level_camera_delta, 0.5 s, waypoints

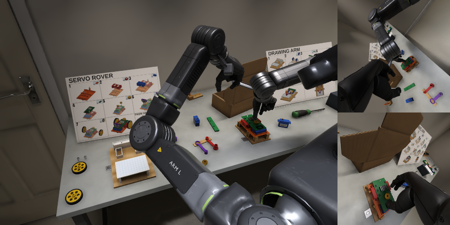R 363 557 758, 0 100 0, 60 0 80, 36, tips 15 21 124, 24 73 125, 7 72 125, -10 40 66, -21 39 59. L 186 366 666, -9 95 29, -95 0 -30, 22, tips 15 -21 124, 16 -72 125, 6 -44 74, -10 -40 66, -22 -39 59. Base. Camera 667, -2 57 82, 100 4 0

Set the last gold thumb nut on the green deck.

R545468476490467507500t500500500i500500500m500500500r500500500l500500500 L501500500500500500501t500500500i500501500m500500500r500500500l500500500 B500500500
